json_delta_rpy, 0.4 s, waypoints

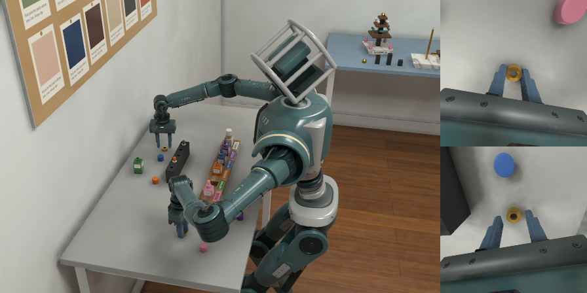R 609 -263 31, 0 0 -100, 99 17 0, 41. L 371 251 15, -1 -1 -100, 17 98 -1, 26. Base. Camera -51 1496 1208, 19 -82 -54, -98 -22 0

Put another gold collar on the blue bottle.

{"right": {"position": {"x": 0.4, "y": -2.0, "z": -16.0}, "grip": 0.00}, "left": {"position": {"x": 0.6, "y": 0.3, "z": 0.1}, "rotation": {"roll": 0.1, "pitch": -0.1, "yaw": -0.3}, "grip": 0.00}, "base": {"forward": 0.1, "left": -0.1, "turn_left": 0.0}}
